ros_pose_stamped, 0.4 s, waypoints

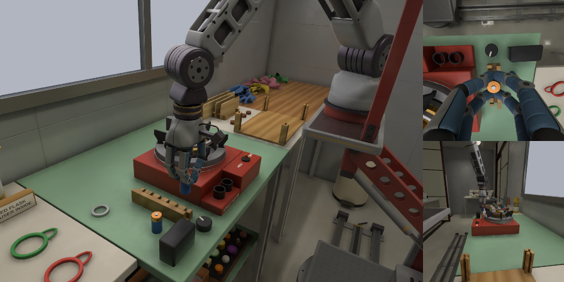R 497 557 133, 0 0 -100, 1 100 0, 0, tips 19 -4 147, 18 7 147, -18 6 147, -18 -6 147. Base. Camera 184 1005 486, 44 -79 -43, -86 -51 6
pose: {position: {x: 0.4969, y: 0.5573, z: 0.1330}, orientation: {x: 0.003, y: 1.000, z: -0.001, w: 0.000}}
gripper: {position: 0.0000}
thumb: {thumb_x: 0.0189, thumb_y: -0.0045, thumb_z: 0.1466}
index: {index_x: 0.0184, index_y: 0.0067, index_z: 0.1468}
middle: {middle_x: -0.0184, middle_y: 0.0055, middle_z: 0.1468}
ring: {ring_x: -0.0184, ring_y: -0.0057, ring_z: 0.1468}
base: {forward: 0.0000, left: 0.0000, turn_left: 0.000}

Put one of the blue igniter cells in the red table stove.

pose: {position: {x: 0.4612, y: 0.4255, z: 0.1238}, orientation: {x: 0.004, y: 1.000, z: -0.001, w: 0.000}}
thumb: {thumb_x: 0.0187, thumb_y: 0.0050, thumb_z: 0.1421}
index: {index_x: 0.0184, index_y: -0.0075, index_z: 0.1402}
middle: {middle_x: -0.0184, middle_y: -0.0085, middle_z: 0.1402}
ring: {ring_x: -0.0184, ring_y: 0.0083, ring_z: 0.1402}
base: {forward: 0.0000, left: -0.0001, turn_left: 0.000}
